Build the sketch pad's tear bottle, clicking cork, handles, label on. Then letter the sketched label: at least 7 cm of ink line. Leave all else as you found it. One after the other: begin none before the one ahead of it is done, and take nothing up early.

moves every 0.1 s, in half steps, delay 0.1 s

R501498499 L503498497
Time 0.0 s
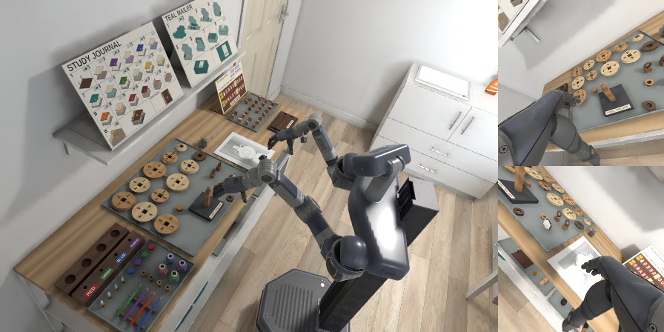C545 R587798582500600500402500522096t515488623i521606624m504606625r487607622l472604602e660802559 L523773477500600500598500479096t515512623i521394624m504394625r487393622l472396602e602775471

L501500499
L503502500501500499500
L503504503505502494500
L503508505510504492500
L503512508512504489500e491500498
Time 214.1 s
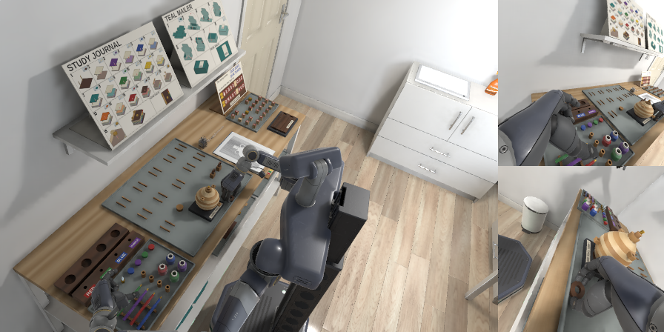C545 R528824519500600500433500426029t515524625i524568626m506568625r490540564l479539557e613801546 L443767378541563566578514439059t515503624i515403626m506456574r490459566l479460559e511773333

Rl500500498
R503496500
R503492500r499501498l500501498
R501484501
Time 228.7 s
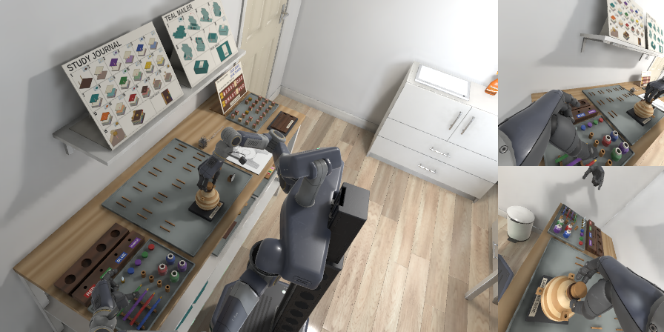C545 R501787502499600501432500427039t514519625i524574626m506573625r490543559l478541554e572770565 L443767377541563566578514439059t515503624i515403626m506456574r490459566l479460559e511773333

Rr500498505l501498503
Rr500499504l501499503
hold
R503498500r500500502l500500502
R503494500
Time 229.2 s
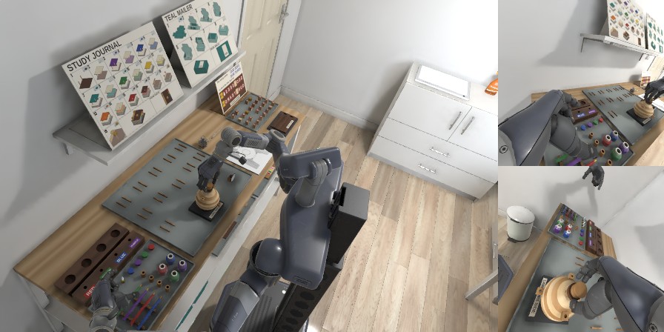C545 R501787502499600501432500427040t514519625i524574626m506574625r490541564l479539558e572770565 L443767377541563566578514439059t515503624i515403626m506456574r490459566l479460559e511773333

R501486501
R501478501
R503472500
R503470500
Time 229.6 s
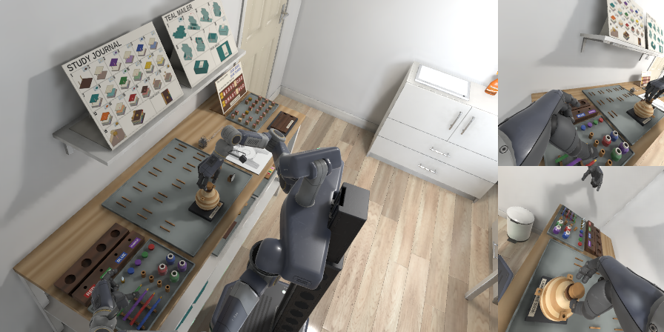C545 R500785502499600501431500427040t514519625i524574626m506574625r490541566l478539559e571768565 L443767377541563566578514439059t515503624i515403626m506456574r490459566l479460559e511773333

R501474501
R501482501
R504490501
hold
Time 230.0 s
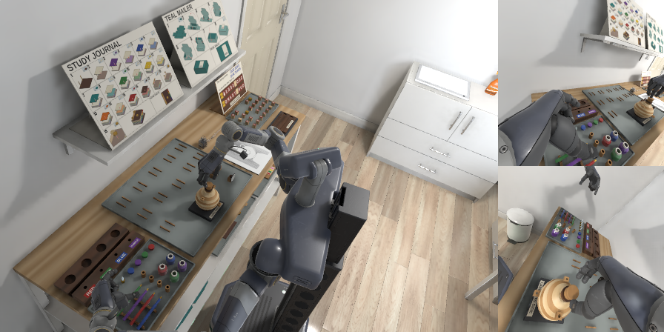C545 R500779502499600501432500427040t514519625i524574626m506574625r490541566l478539559e569765565 L443767377541563566578514439059t515503624i515403626m506456574r490459566l479460559e511773333

R501498501
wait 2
Rt505502500i500504500m500501500
Rt530517498i501523499m500513503r500499507l501500502
Rt549538485i502543491m500535502r499507532l500500514
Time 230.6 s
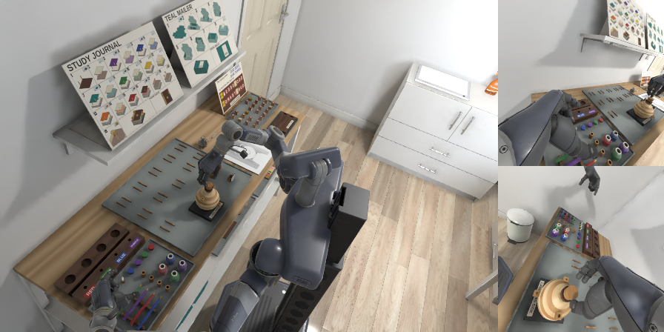C545 R500779502499600501432500427040t515519625i524575626m506574625r490541566l478539559e569765565 L443767377541563566578514439059t515503624i515403626m506456574r490459566l479460559e511773333

Rt548557468i502557477m499559492r494547553l492523541
Rt521565456i501544476m498560479r493592534l481563538
Rt494553461i500526481m498544476r494593504l480582511
Rt484532476i500510490m499521483l487563487
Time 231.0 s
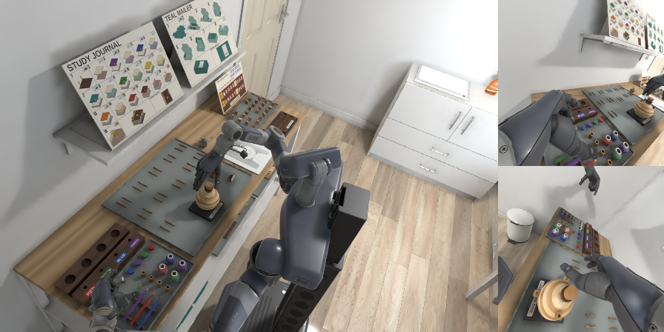C545 R500779502499600501432500427044t572573597i526632608m505631620r487581620l473558600e569765565 L443767377541563566578514439059t515503624i515403626m506456574r490459566l479460559e511773333

Rt490511492i499500500m500506494l497524487
Rt497495505i494478518m499480513r500495503l500505495
Rt495479513i491445529m499433520r502457517l502484510
Rt485465513i492420522m501401489r505413499l510442510
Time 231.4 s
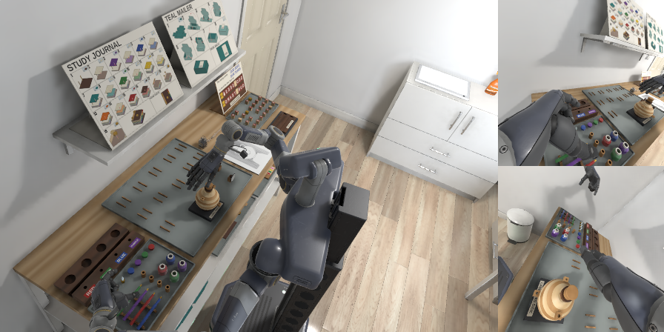C545 R500779502499600501432500427025t558602576i525637604m504647608r483638604l460618590e569765565 L443767377541563566578514439059t515503624i515403626m506456574r490459566l479460559e511773333

Rt472455504i497431509m502418460r507413462l516422482
Rt471460495i500460499m503457451r506445451l514440462
Rt478473493i500486498l509475461
Rt490488496l504497482
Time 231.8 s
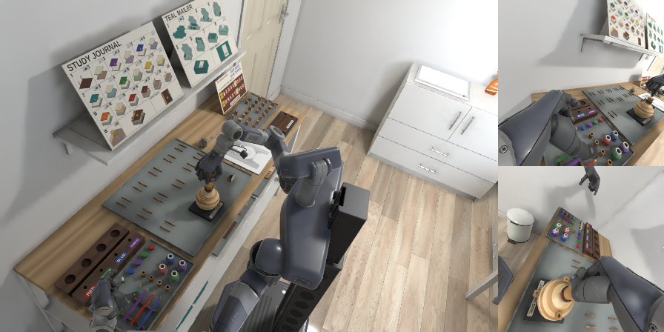C545 R500779502499600501432500427000t534558586i517556627m506546584r490542581l474541579e569765565 L443767377541563566578514439059t515503624i515403626m506456574r490459566l479460559e511773333

Ri500496499r500499494l501500495
R501506501t498498499i501495499r500500495l501500498
R502518504
R500524506
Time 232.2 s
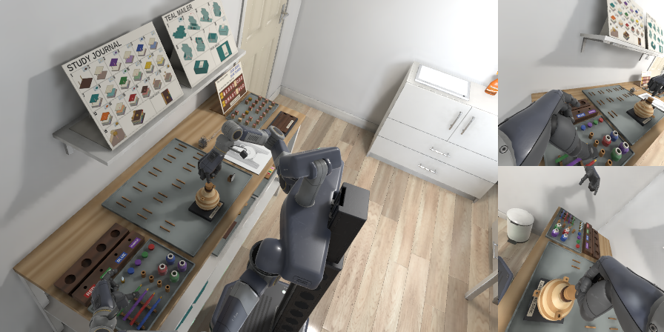C545 R500779502499600501432500427000t523546582i517551625m506543575r490540568l477539561e569765565 L443767377541563566578514439059t515503624i515403626m506456574r490459566l479460559e511773333

R500526503i500499500
R501524501e510512501
R504528501
R506532503
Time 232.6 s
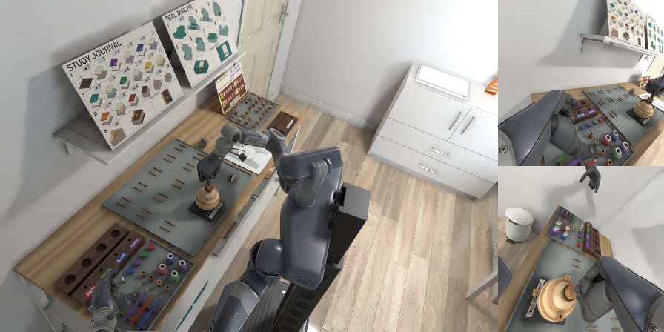C545 R500783502498600500431499427000t521544581i518545624m506543575r490540567l478539560e571768565 L443767377541563566578514439059t515503624i515403626m506456574r490459566l479460559e511773333

Ri499503501
hold
hold
Rt500501500
